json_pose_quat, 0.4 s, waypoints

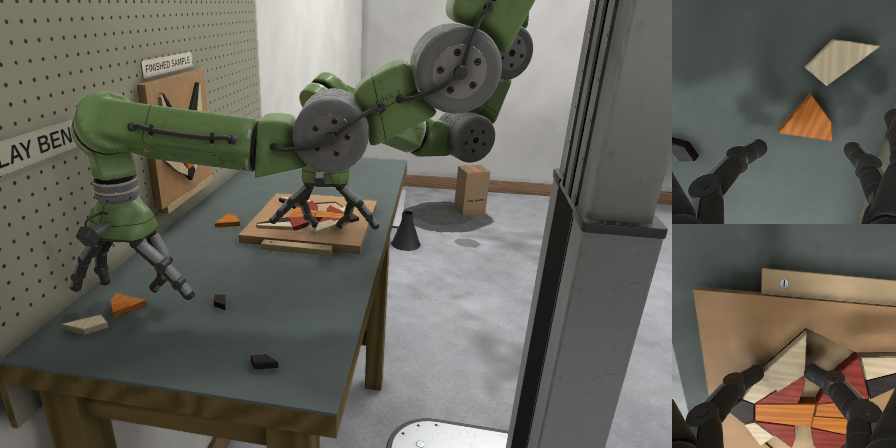R 370 -36 36, 0 0 -100, 99 13 0, 126, tips 18 -99 131, 18 104 128, -18 25 147, -18 -27 147. L 597 288 43, 0 0 -100, 100 1 0, 126, tips 18 88 140, 18 -102 129, -18 -23 147, -18 64 147. Base. Camera 142 895 449, 20 -90 -39, -98 -22 0
{"right": {"position": [0.370, -0.036, 0.036], "rotation": [0.001, 0.660, 0.751, -0.001], "gripper": 0.126, "thumb": [0.018, -0.099, 0.131], "index": [0.018, 0.104, 0.128], "middle": [-0.018, 0.025, 0.147], "ring": [-0.018, -0.027, 0.147]}, "left": {"position": [0.597, 0.288, 0.043], "rotation": [0.001, -0.705, -0.709, 0.001], "gripper": 0.126, "thumb": [0.018, 0.088, 0.140], "index": [0.018, -0.102, 0.129], "middle": [-0.018, -0.023, 0.147], "ring": [-0.018, 0.064, 0.147]}, "base": [0.000, 0.000, 0.000]}

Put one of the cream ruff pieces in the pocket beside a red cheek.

{"right": {"position": [0.370, -0.035, 0.034], "thumb": [0.018, -0.099, 0.132], "index": [0.018, 0.104, 0.127], "middle": [-0.018, 0.019, 0.146], "ring": [-0.018, -0.021, 0.146]}, "left": {"position": [0.600, 0.288, 0.016], "rotation": [0.000, -0.705, -0.709, 0.000], "thumb": [0.018, 0.092, 0.138], "index": [0.018, -0.103, 0.128], "ring": [-0.018, 0.064, 0.146]}}
